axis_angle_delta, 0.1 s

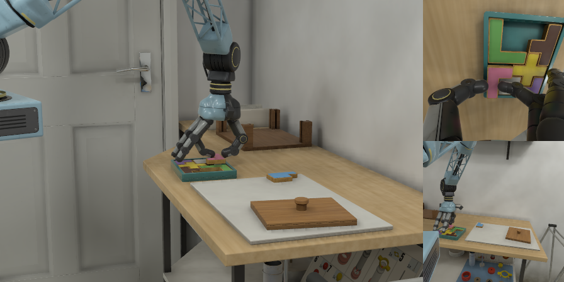R 692 -54 35, -5 1 -100, -94 34 5, 17, tips 0 -22 158, 30 114 166, 0 18 160, -30 114 166. Camera -337 -1555 438, 55 81 -19, 83 -56 -1

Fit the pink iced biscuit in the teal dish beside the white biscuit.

position: 0.0 0.0 -0.4; gripper: 0.2; thumb: 0.0 0.1 -0.1; index: 0.0 0.1 -0.1; middle: 0.0 -0.2 -0.2; ring: 0.0 0.0 0.0
